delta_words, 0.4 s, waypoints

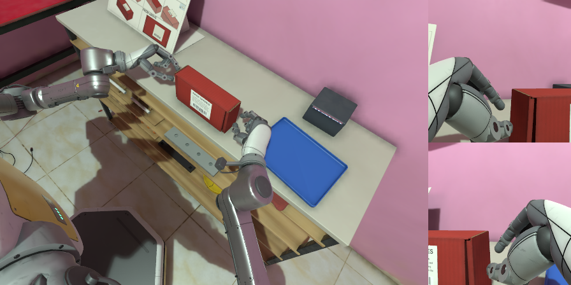R 122 538 418, -28 54 80, 58 -57 59, 9, tips 16 33 134, 17 68 135, 7 47 81, -11 44 72. L -89 538 604, 83 53 -18, -51 57 -65, 9, tips 16 -33 134, 17 -68 135, 6 -47 80, -11 -44 72. Base. Camera 1372, 7 84 53, 100 -9 0

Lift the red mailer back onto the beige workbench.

R left 3 down 4 away 2 tipaway 11 tipright 9 close 1t500500500i500501500m500500500r500499500 L right 3 down 4 near 4 tipaway 10 tipright 9 close 1t500499500i500500500m500500500r500501500 B500500500
